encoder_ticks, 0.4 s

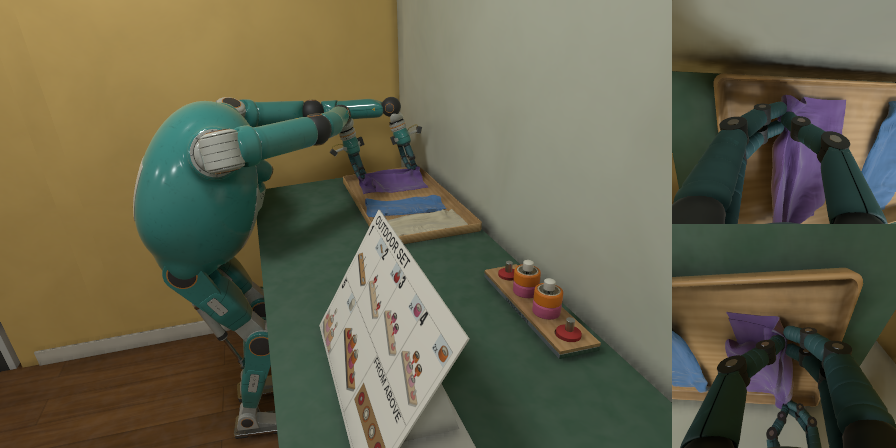R joints 116 -6 -79 42 76 -84 -18, 517 205 54, 25 -7 -97, -1 100 -8, 0, tips 0 -7 147, 12 8 148, -12 8 149. L joints 92 45 -55 52 -99 73 -65, 716 207 58, 26 -21 -94, -1 -98 22, 0, tips 0 5 146, 12 -5 148, -12 -7 146. Torso joints 420. Base. Camera 196 -1453 667, 11 89 -43, 98 -16 -9
3365,1980,1153,2528,2913,1090,1845,0,0,-7,147,12,8,148,-12,8,149,3096,2564,1419,2639,922,2881,1307,0,0,5,146,12,-5,148,-12,-7,146,420,0,0,2048

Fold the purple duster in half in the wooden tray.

3351,1952,1149,2493,2900,1117,1842,0,0,8,140,12,-4,143,-12,-6,143,3078,2564,1419,2626,923,2862,1287,0,0,-7,140,12,7,142,-12,1,143,420,0,0,2048
